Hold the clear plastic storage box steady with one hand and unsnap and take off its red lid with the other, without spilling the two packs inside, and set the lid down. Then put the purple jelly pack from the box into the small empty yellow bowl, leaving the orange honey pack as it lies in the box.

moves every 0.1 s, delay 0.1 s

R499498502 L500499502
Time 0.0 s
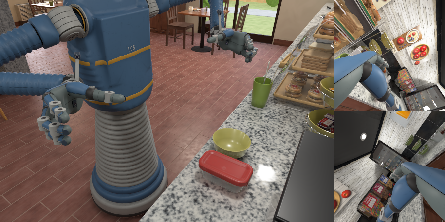C531 R452579385584494446446488417154t526483696i537667699m507668700r478668694e310579448 L571576521453496412412490547154t526517696i537333699m507332700r478331694e568531690

Li499500500m500503500
Li496500500m500531498r500517502
L499498502i493500499m501569477r500566490
Li492500499m503586440r502594454
Li494500499m503562433r504580417
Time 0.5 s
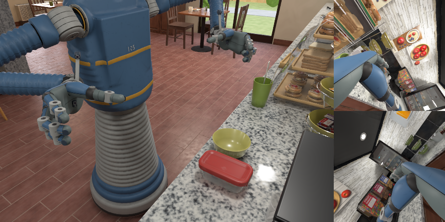C531 R452579385584495446446488417154t526483696i537667699m507668700r478668694e310580448 L571577521453496412412490547141t526517696i533334698m507368695r478357695e568531690

Lm503527452r504537426
hold
R500498501 Lm500502490r500499488
Lm500500493
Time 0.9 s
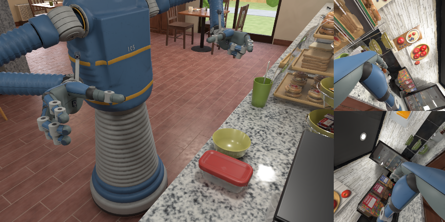C531 R452579385584495446446488417154t526483696i537667699m507668700r478668694e310580448 L571576521453496412412490547110t527518696i527334697m511430627r482436609e568531691

Lr500500499
Ri499500500m500494500r500499500
Ri496500500m500463495r500476502
Ri492500499m501420467r500432487
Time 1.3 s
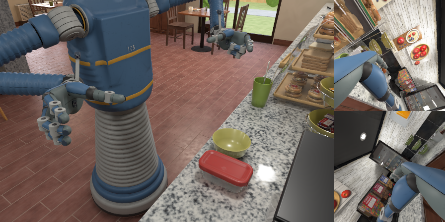C531 R452579385584495446446488417154t526483696i537667699m507667700r478668694e310579448 L571576521453496412412490547110t526518696i527334697m511430620r482435606e568531690

Ri491500499m503418437r503403443
Rm504448433r504426417
Rm502481459r504468430
Rm501495486r501496467
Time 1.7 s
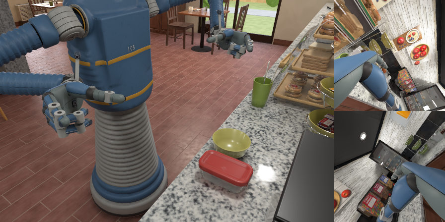C531 R452579385584495446446488417113t526483696i527667697m510576640r480568640e310580448 L571576521453496412412490547110t526518696i527334697m511430620r482435606e568531690

Rm500497492r500500490
hold
Rr500500499
R501498502499500500500t500504501i500488502 L498500502t500496501i499512502
